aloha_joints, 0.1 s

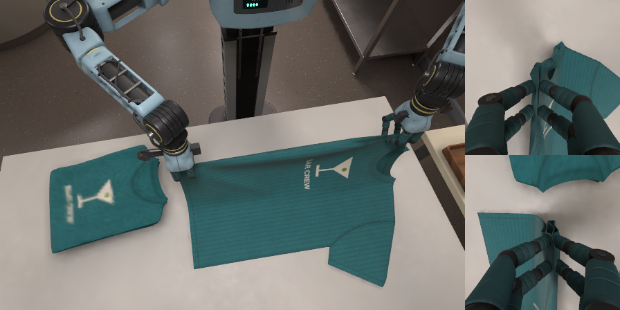R joints 92 63 -100 102 85 -77 -140, 499 -298 183, 11 0 -99, -99 0 -11, 1, tips 18 3 129, 19 20 129, -19 22 130, -19 6 127. L joints -52 133 31 102 -72 54 37, 500 298 182, 10 0 -99, 99 0 10, 1, tips 19 3 130, 19 -15 131, -19 -17 129, -19 1 128. Torso joints 757. Base. Camera 769 -214 852, -41 7 -91, 17 98 -1
[-0.900, 2.314, 0.542, 1.772, -1.259, 0.949, 0.648, 0.01, 0.019, 0.003, 0.130, 0.019, -0.015, 0.131, -0.019, -0.017, 0.129, -0.019, 0.001, 0.128, 1.604, 1.093, -1.737, 1.781, 1.483, -1.351, -2.438, 0.01, 0.018, 0.003, 0.129, 0.019, 0.020, 0.129, -0.019, 0.022, 0.130, -0.019, 0.006, 0.127, 0.757, 0.000, 0.000, 0.000]

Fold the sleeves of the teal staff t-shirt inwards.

[-0.860, 2.256, 0.471, 1.910, -1.397, 0.874, 0.762, 0.00, 0.019, -0.023, 0.112, 0.019, 0.025, 0.103, -0.019, 0.016, 0.110, -0.019, -0.029, 0.104, 1.572, 1.181, -1.763, 1.916, 1.404, -1.286, -2.374, 0.00, 0.019, 0.025, 0.113, 0.019, -0.016, 0.109, -0.019, -0.014, 0.110, -0.019, 0.033, 0.101, 0.757, 0.000, 0.000, 0.000]
